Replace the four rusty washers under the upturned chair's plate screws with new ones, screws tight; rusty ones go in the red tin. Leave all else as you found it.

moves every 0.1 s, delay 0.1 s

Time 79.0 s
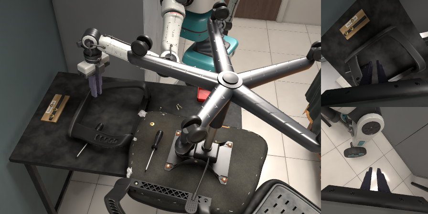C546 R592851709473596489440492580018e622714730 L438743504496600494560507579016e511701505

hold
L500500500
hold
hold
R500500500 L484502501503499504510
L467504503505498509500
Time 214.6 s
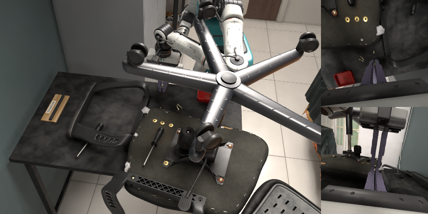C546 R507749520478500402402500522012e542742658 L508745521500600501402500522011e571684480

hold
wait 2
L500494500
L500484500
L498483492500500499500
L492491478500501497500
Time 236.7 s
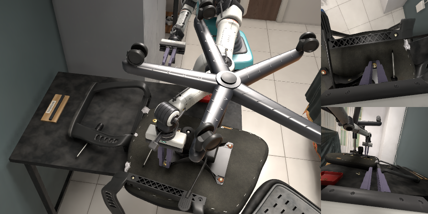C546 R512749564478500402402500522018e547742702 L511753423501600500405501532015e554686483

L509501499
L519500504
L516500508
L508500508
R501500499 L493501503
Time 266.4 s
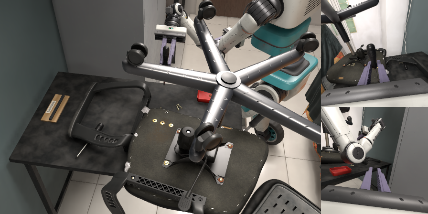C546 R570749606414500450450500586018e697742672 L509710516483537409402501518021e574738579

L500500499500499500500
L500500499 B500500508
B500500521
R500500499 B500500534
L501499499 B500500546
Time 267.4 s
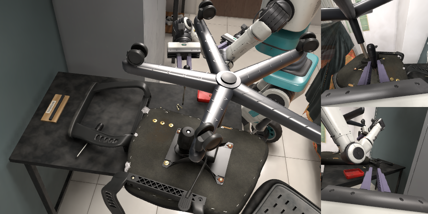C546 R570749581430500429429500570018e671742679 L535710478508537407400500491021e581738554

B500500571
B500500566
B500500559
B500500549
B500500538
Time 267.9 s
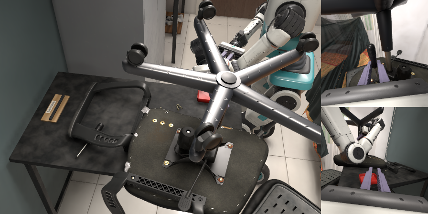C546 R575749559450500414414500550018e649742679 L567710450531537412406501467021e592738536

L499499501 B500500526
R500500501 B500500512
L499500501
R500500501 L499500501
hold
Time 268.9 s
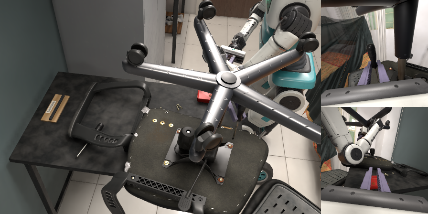C546 R577749554455500411411500545018e645742679 L574711442529537412405500469021e597740533

L492507483499518500500
L492506484499518499500
L491505486499519499500
L492505488500519499500
L492504489500518498500e527507485
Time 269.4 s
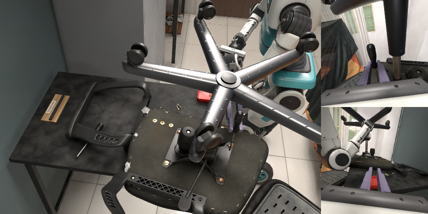C546 R577749554455500411411500545018e645742679 L569715432494535407400501507021e614746529

L492504491499518498500e528506482
L493504493499518498500e528504484
L494503494500518498500e529502482
L494502496500518498500
L495502498500519498500
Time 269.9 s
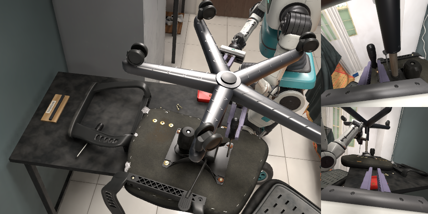C546 R577749554455500411411500545018e645742679 L566717427464536414409505540021e630748519

L496502499500519498500
L496501500499518498500
L496502502499518498500
L497502503500519498500
L499501504500519498500
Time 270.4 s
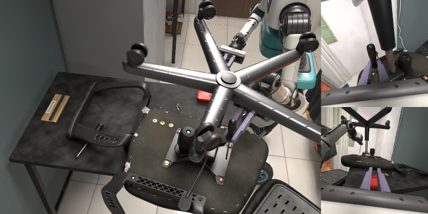C546 R577749554455500411411500545018e645742679 L564718427438537431429510569021e648745508

L499500505500518499500
L500500506500518499500
L501501507500519499500
L502500508500519500500
L502500508500518500500e516488489
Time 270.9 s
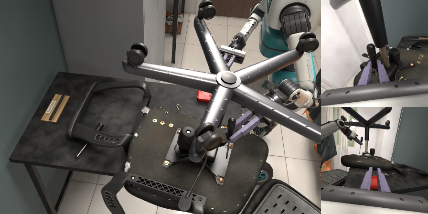C546 R577749554455500411411500545018e645742679 L564719429420539454455512588021e662738501

L503500509500518500500e511489489
L503500510500519500500e508489487
L504500510501519501500
L505500509501518501500
L506501510501518501500
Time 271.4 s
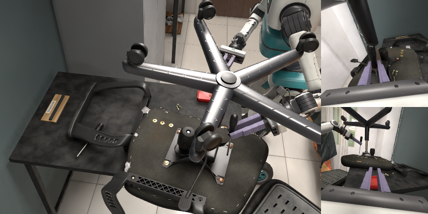C546 R577749554455500411411500545018e645742679 L566719434409539485488511599021e668732494

L506500510501518500500
L506500510501518500500
L507501510501519500500
L508502509502519500500
L508502508502518500500
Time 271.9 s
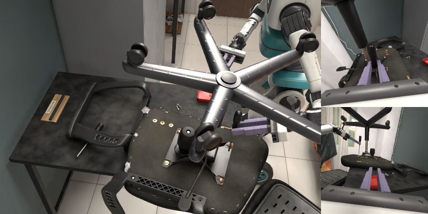C546 R577749554455500411411500545018e645742679 L570719440410537522527509596021e665725483

L507502508502518500500
L507503508502518499500
L507503507503518498500
L508503506503517497500e489478478
L506503504502514497500e494477481
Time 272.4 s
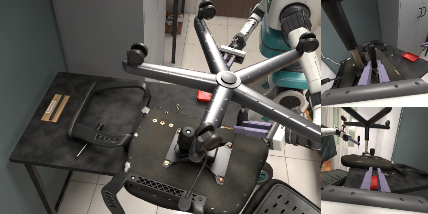C546 R577749554455500411411500545018e645742679 L574721444423536553558504581021e658715471

L504502502502509498500e495483487
L502501501501504499500
hold
hold
L498501503499500499500
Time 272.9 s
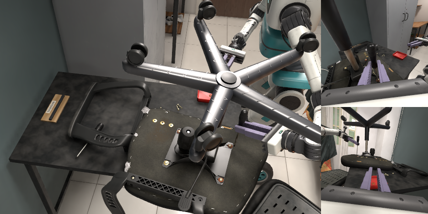C546 R577749554455500411411500545018e645742679 L575721445431537562567501574021e657711468

L496502506498500499500
L495502506
L495502505
L496503504
L497503503
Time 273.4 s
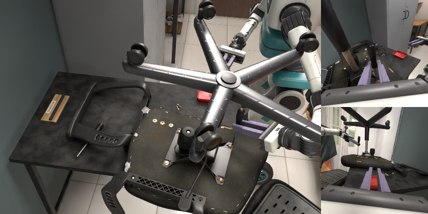C546 R577749554455500411411500545018e645742679 L573722448432539562567502574021e658712469

L497503502
L497503502
L499503501
L501503500
L501504500
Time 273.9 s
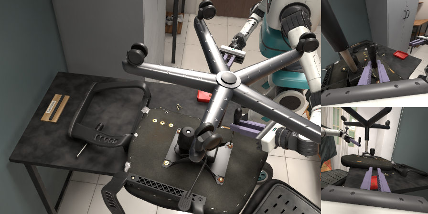C546 R577749554455500411411500545018e645742679 L572724449431539562567502574021e657713469

hold
hold
L500498500
L501493499
L507492494
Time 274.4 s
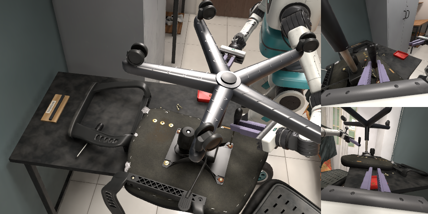C546 R577749554455500411411500545018e645742679 L572723448431539562567502574021e657713469

L511496490
L508499492
L503500497
hold
hold
L497500502499500499500
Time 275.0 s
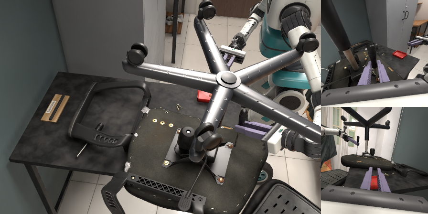C546 R577749554455500411411500545018e645742679 L576722446432539562567502574021e657711468

L494501505
L494502505
L496502504
L497502504500499500500
L497503503
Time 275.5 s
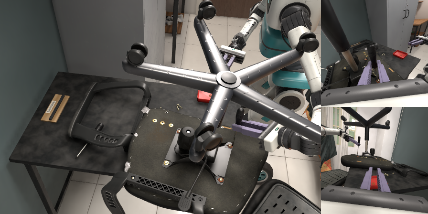C546 R577749554455500411411500545018e645742679 L573723448432540561567502574021e658713469

L497503503
L497503503
L498504501
L500504499
L501503499
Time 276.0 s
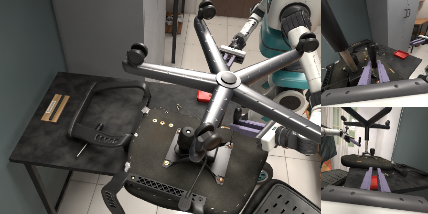C546 R577749554455500411411500545018e645742679 L572724449431540561567502574021e657714470

hold
hold
L501498500
L502493499
L507492494
L511495489
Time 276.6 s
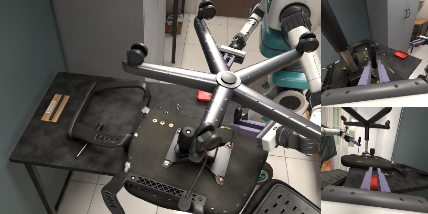C546 R577749554455500411411500545018e645742679 L573722448432540561567502574021e658713469

L508499491
hold
hold
hold
L498499503e503499500
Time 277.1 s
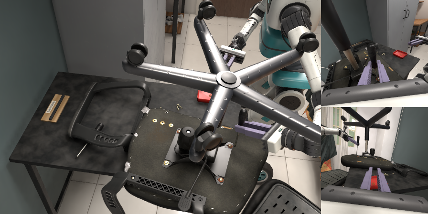C546 R577749554455500411411500545018e645742679 L575722445431540561567502574021e658711468

L495499506501500501500
L494501506
L495502504
L496503503
L497503503
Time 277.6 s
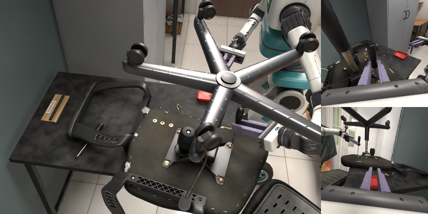C546 R577749554455500411411500545018e645742679 L573722448431539561567502574021e658713469

L497503503
L497503503
L499503501
L501503499
hold
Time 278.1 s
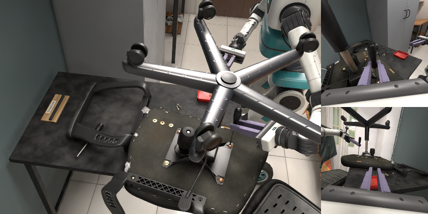C546 R577749554455500411411500545018e645742679 L572724449431539561567502574021e658713470

L500502500
L500502500
hold
L500501500
L500496500
L501492499
L507492494
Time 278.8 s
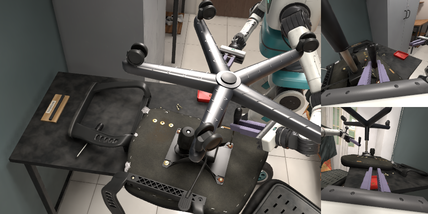C546 R577749554455500411411500545018e645742679 L572722449431539561567502574021e658713469

L512496490
L508499492
hold
L500500500
hold
hold
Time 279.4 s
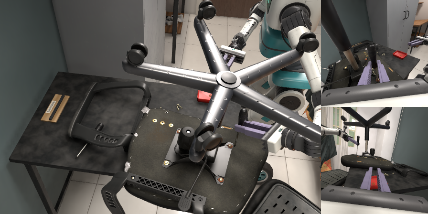C546 R577749554455500411411500545018e645742679 L575721446431539561567502574021e658712468

L498500502500499500500
L495500504
L495501505
L495502504
L496503503
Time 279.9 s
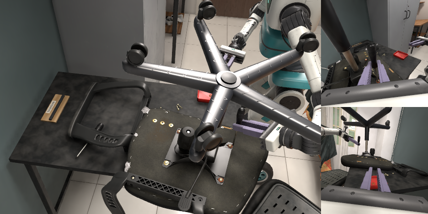C546 R577749554455500411411500545018e645742679 L573722448431539560566502575021e658713469

L497503503
L497503503499500500500
L497502503
L499503501
L500504499
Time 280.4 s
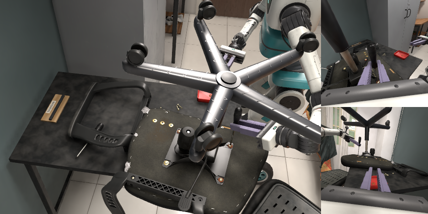C546 R577749554455500411411500545018e645742679 L572724449431540560566502575021e658714470

hold
L501502500500500499500
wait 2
L501497500
L502492499
L507492494
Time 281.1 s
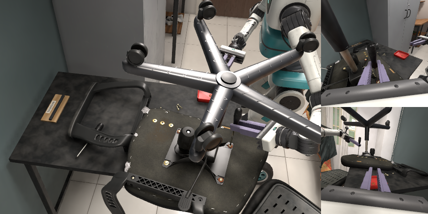C546 R577749554455500411411500545018e645742679 L572723449431540560566502575021e658713470

L511496490e503492496
L508499492
L503500497
hold
hold
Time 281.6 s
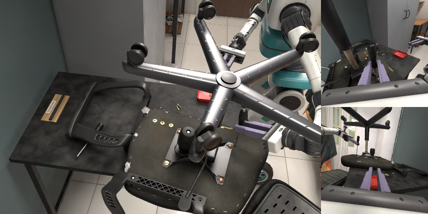C546 R577749554455500411411500545018e645742679 L575722446431540560566502575021e659711468

L497499502
L494499505500499500500
L494501505
L496502504
L496502503
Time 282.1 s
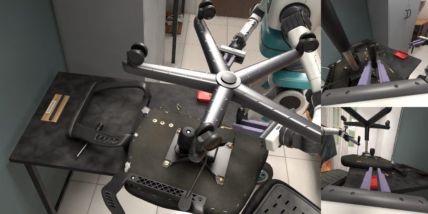C546 R577749554455500411411500545018e645742679 L573722447431540560566502575021e659712469

L496503503
L497503503
L498503503
L499503501
L500503499
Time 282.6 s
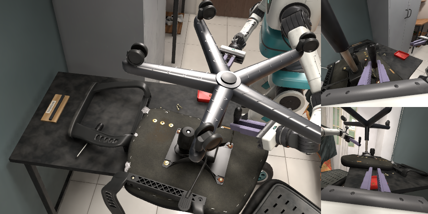C546 R577749554455500411411500545018e645742679 L572723449431540560566502575021e658714470

L501502499
hold
hold
L500496500
L501492499
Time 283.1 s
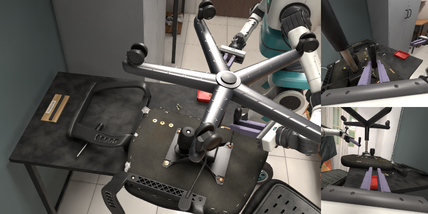C546 R577749554455500411411500545018e645742679 L572724449430540560566501575021e658714470

L507493494
L512497490
L509499492
hold
hold
